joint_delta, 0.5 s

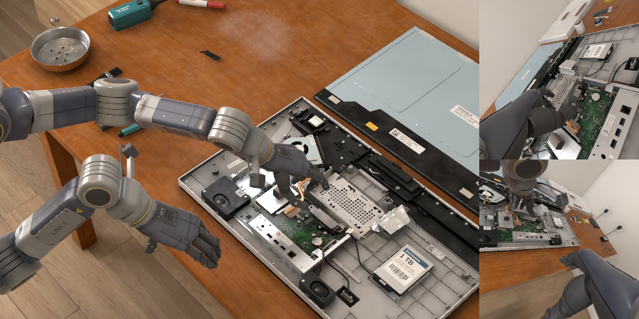R joints -71 56 39 97 -53 -99 6, 463 54 168, 0 0 -100, 100 0 0, 96, tips 15 -12 123, 21 106 124, 4 106 125, -13 107 122, -28 104 102. L joints 36 67 -65 72 34 -77 43, 654 258 82, 0 0 -100, -96 -28 0, 27, tips 66 -65 99, 19 -122 114, 3 -92 127, -13 -63 114, -24 -47 90. Torso joints 474. Camera 660 -754 1363, -7 65 -76, 100 7 -3

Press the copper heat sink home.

L500500500500500500500482t492477485i498521512m500490499r496443501l483435506
